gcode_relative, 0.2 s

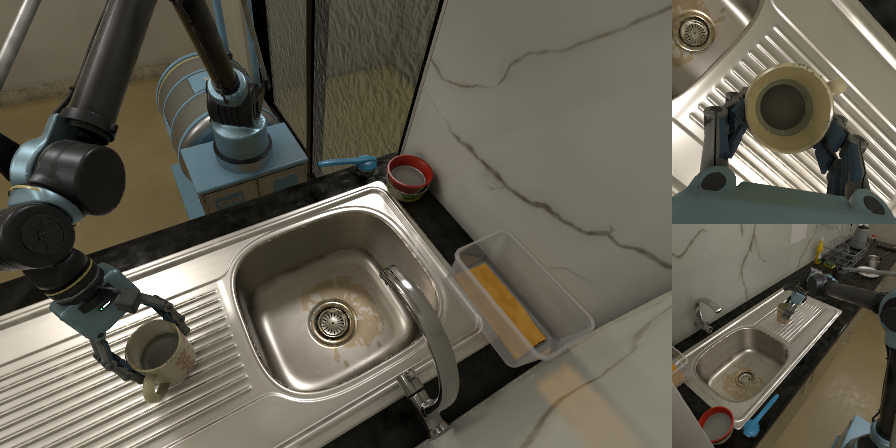R 928 -348 881, 36 21 -91, 51 -86 0, 78. Camera 1203 -203 1474, -50 33 -80, 47 88 7

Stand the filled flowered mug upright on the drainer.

G91 G1 X-1.0 Y0.5 Z-1.0 A0.0 B0.0 C0.0 S59.8
